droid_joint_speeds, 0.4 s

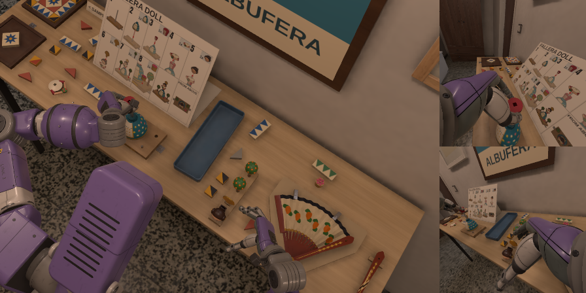R joints 56 52 4 124 -88 80 -139, 441 -171 156, -18 68 -71, 97 26 0, 96, tips 15 -12 123, 21 106 124, 4 106 125, -13 107 122. L joints 126 60 -81 123 46 -110 149, 556 301 182, 64 -6 -76, -7 -100 2, 18, tips 16 -23 124, 15 -67 125, 7 -45 62, -10 -43 56. Torso joints 343. Base. Camera 65 -292 1383, 40 22 -89, 58 -81 6

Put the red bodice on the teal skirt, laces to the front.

[0.00, 0.00, 0.00, 0.00, 0.00, 0.00, 0.00, 0.00, 0.000, 0.000, 0.000, 0.000, 0.000, 0.000, 0.000, 0.000, 0.000, 0.000, 0.000, 0.000, -0.02, 0.01, -0.01, 0.01, -0.02, 0.01, 0.01, 0.97, -0.005, 0.000, 0.001, 0.000, 0.000, 0.000, 0.000, 0.000, 0.000, 0.000, 0.000, 0.000, 0.000, 0.000, 0.000, 0.000]
